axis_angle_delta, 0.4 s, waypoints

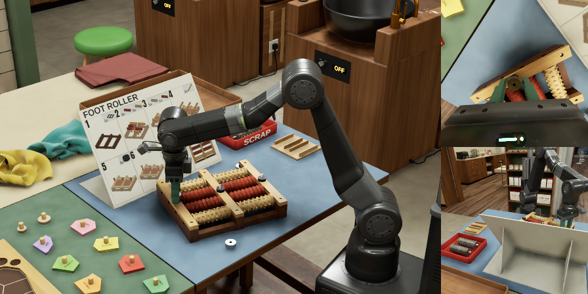R 560 238 80, 0 0 -100, 58 -82 0, 37. Base. Camera -529 1541 1168, 51 -71 -48, -81 -58 -1

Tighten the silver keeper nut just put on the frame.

position: 0.0 0.0 0.0; rotation: 0.01 -0.01 1.00 8.8; gripper: 1.7
base: 0.0 0.0 0.0
